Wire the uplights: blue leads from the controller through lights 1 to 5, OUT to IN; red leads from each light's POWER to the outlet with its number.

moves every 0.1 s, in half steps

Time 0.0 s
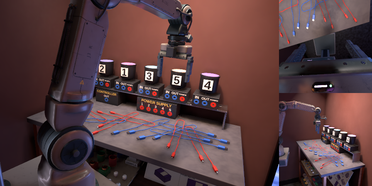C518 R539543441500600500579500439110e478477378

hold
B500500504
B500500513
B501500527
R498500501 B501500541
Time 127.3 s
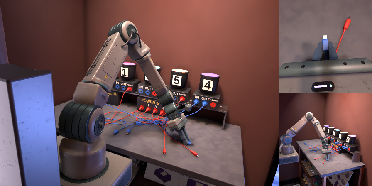C518 R569622456548582468444500417015e489506458

R495482504
R487458511501496502500
R473438527500484500500
R460432542500472500500
R450442556500462500500e454450455
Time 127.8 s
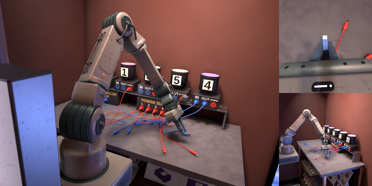C518 R563611462551582474454500411015e482497451

R446456562500454500500e457460458
R447468566500450500500
R447476566500448500500
R449482563500446500500
R450484561500446500500
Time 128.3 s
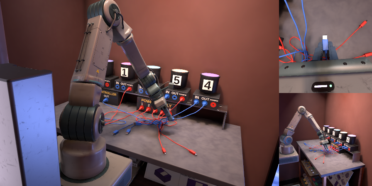C518 R549602479558582500500500400015e472488441

R450484561500446500500
R449484559500446500500
R449482559500446500500
R447484560501446502500
R445484560501448502500
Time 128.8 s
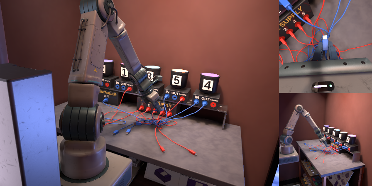C518 R535598496550582528549500413015e468484434

R446482562500448500500
R441480566500448500500
R440480569501450502500
R442480574503454501500
R449482576503460501500
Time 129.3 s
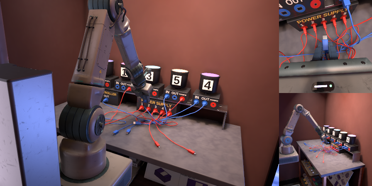C518 R520592514532582548584500445015e477483429

R469488573500474500500
R492492560500486500500
R500498534501492502500
R500498511
hold
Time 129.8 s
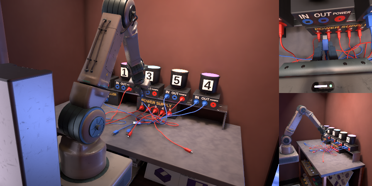C518 R516590527524582552590500457015e486486431

hold
hold
hold
hold
hold
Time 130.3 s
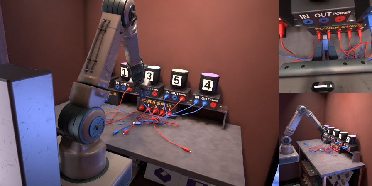C518 R516590527524582552591500457015e486485431

R508498516
R516494532
R518496538
R518500532
R513500525
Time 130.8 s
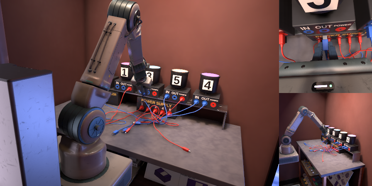C518 R519590534524582552591500458015e491489435

R510500522
R509498520
R509500518
R507500514
R505500509502502499500
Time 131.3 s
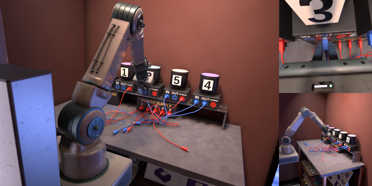C518 R521589538524582552591500458015e493491437

hold
hold
hold
hold
R507500512
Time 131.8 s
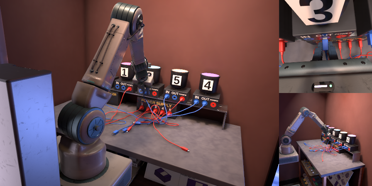C518 R521589538525582551590500457015e493491438

R509502518504500499500
R510502522508500497500
R511502524
R509500518500500500500
R509500518496500501500
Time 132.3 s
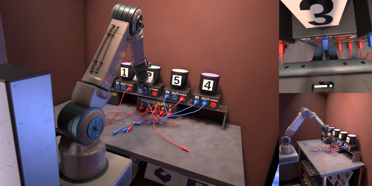C518 R522589539525582551590500457015e494492439

R509500518498500501500
hold
R509500518
hold
R508500516
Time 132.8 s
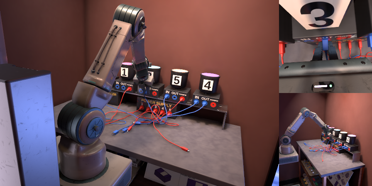C518 R522589539524584549590499457015e495492439

R505500509506500498500
R501502502508500499500
R500500500
R499500496502500499500
hold
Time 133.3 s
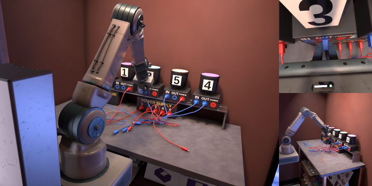C518 R522590539525582552590500457015e493491438

hold
R499500496500500500515
hold
hold
R500500500
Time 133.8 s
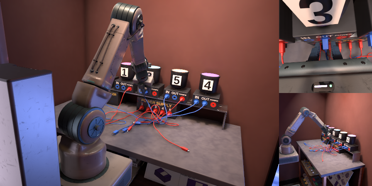C518 R521589539525582552590500457030e493491438

R499498498
R495478485498500501500
R492460467494498502500
R498460437483494506500
R507474414468490512500
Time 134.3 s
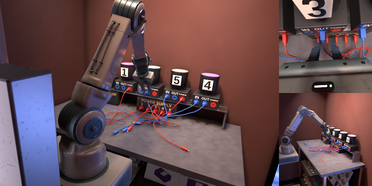C518 R521583529521587545592499460030e494487430

R520502408457488518500e559504457
R531526410452484520500
R540542415451484518500
R541546419457486516500
R536542429469492509500
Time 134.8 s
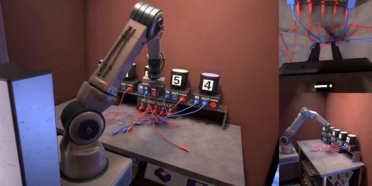C518 R529591505502600508596500472030e509492424

R531532446482496504500
R517518470
hold
hold
hold
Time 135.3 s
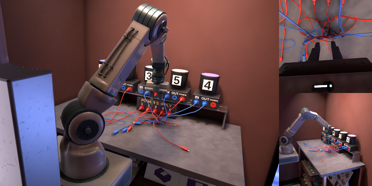C518 R532594500501600503596500473030e512493424

hold
R483484511500502500494
R463468522502510499500
R451462530504528499500
R452466532506546498500
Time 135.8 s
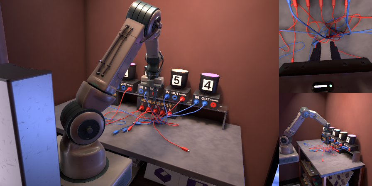C518 R524588505502600505591500459024e507491425

R456474531506556498500
R459484528505558496500e465490515
R462492524505560496500e468494518
R466498523505560496500e467496520
R468506522504560494500e466500525
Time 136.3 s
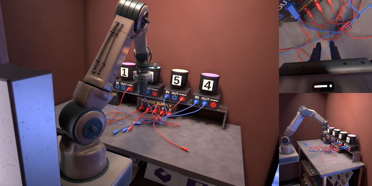C518 R514585512510599506556500417024e497488430

R469512520504560492500e468504529
R470518517504560492500
R474522516502560493500
R477528513502560493500
R479534512502560493500
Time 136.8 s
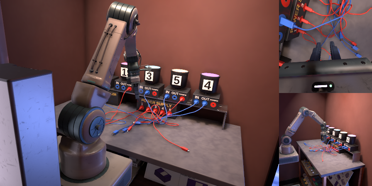C518 R507591517519598500502500400024e489491439

R478536510500560494500
R480542509500560494500
R485550505499558492500
R489556504497554492500e492534548
R494558500499542496500
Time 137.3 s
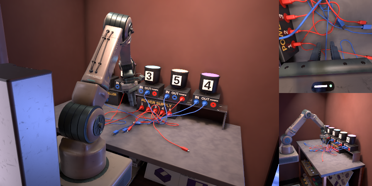C518 R502604519522597487451500413024e484498452

R497556499499526498500
R499534498499512498500
hold
hold
hold
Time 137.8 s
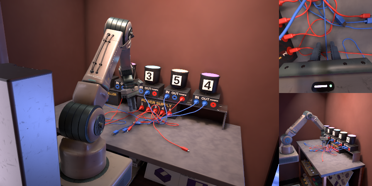C518 R502610518522596485444500417024e484502456

R500524500
R499548498
R499556498
R499546498
R499526498
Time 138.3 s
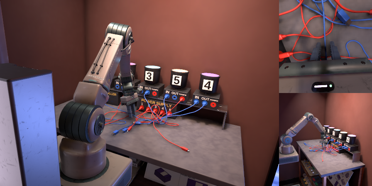C518 R502621518522596485444500417024e484507461

R500508500
hold
R500500500501500502497
R500500500501500502496
hold
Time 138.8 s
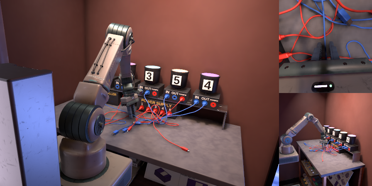C518 R502622518521597486444500417020e484507461

R498498501500500500497
hold
R500500500500500500497
hold
R500500500500500500497
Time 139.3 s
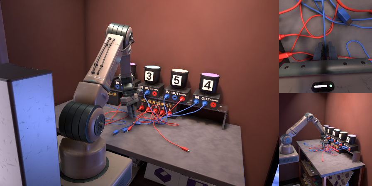C518 R502622518521597486444500417011e484507461

hold
R500500500500500500497
hold
R500500500500500500497
hold
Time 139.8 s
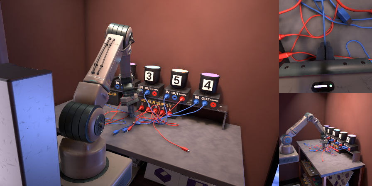C518 R502622518521597486444500417003e484507461

hold
hold
hold
R494496500500500500508
R483492500
R470486500500500500508
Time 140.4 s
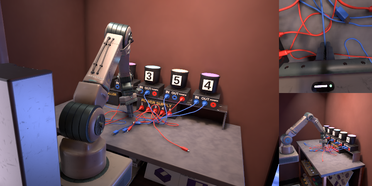C518 R499621518521597486444500417004e483507461

R464482500
R456480503
R450480503e482492496
R446482505e482494496
R447484506e478496499
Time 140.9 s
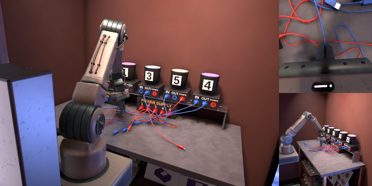C518 R487616519521597486444500417004e478504460

R448484508
R448486508
R447488511
R445490512
R447492511
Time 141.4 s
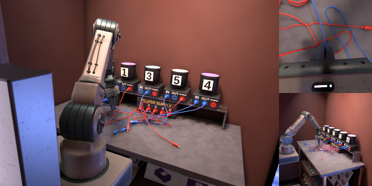C518 R472612522521597485444500417004e471504460

R447494513
R447494513
R446494515
R446494515
R448496515e481514511
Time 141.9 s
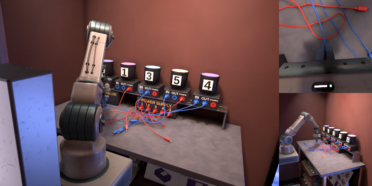C518 R458611526521597485444500417004e464506463

R457496511e486512509
R470496506e488508507
R484498504e493504505
hold
hold
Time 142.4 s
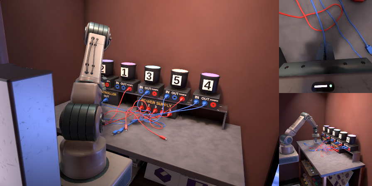C518 R452610528521597485444500417004e461508464

hold
R491498503
R479498508
R466498512
R461496516
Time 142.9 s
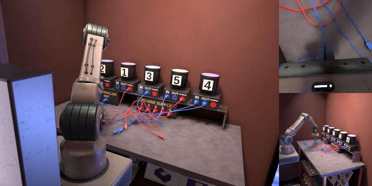C518 R447610530521597485444500417004e459509465

R459496515
R459496515
R459496515
R459496515
R464496513
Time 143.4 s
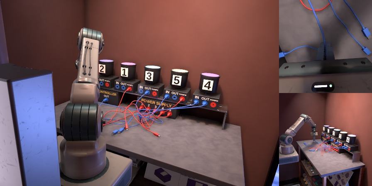C518 R436608534521597485444500417004e453514468

R474496510
R487500505
hold
hold
hold
R494492500
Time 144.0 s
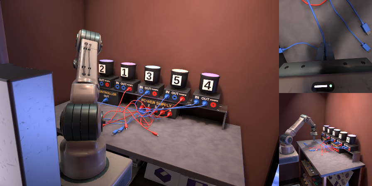C518 R434608535521597485444500417004e451516469

R488488502
R483484506
R481482507
R481482505
R481482505
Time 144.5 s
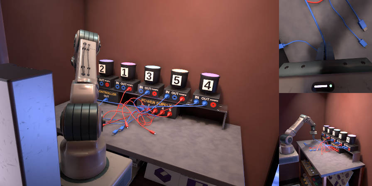C518 R430604536521597485444500417004e449516469

R481484505500500500500
R482486504
R488492502
R492496501
hold
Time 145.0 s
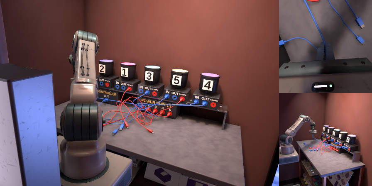C518 R427602537522597485444500417004e447517469

hold
hold
R508512493
R524526483e520488497
R541542472e530484495
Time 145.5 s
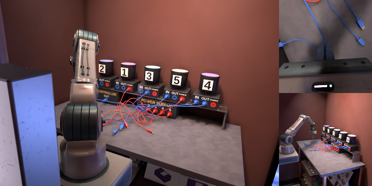C518 R429605535521597485444500417004e449515469

R556552467e533482492
R563558462e531484493
R560556461e528488496
R546546468
R534532477500500500522
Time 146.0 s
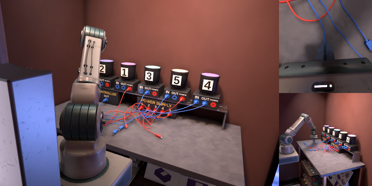C518 R444619525521597486444500417004e457512467

R517516488
hold
R500500500
hold
hold
R502474499500500500505
